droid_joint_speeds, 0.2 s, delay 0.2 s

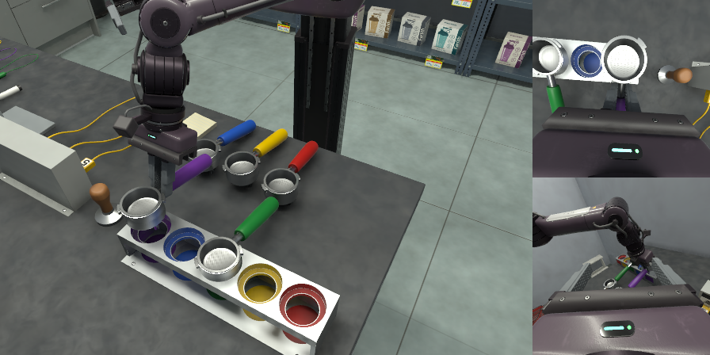R joints -25 33 48 144 -58 14 -104, 412 -211 1168, 70 70 -11, 68 -71 -18, 110. L joints 94 -16 -107 38 -68 3 -43, 637 -108 965, 31 -6 -95, -18 -98 0, 13. Torso joints 753. Camera 1040 257 1494, -65 -27 -71, -35 94 -3

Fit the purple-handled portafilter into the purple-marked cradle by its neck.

[0.00, 0.00, 0.00, 0.00, 0.00, 0.00, 0.00, 0.00, -0.17, -0.01, -0.07, -0.03, 0.14, -0.08, 0.00, 1.00, 0.000]
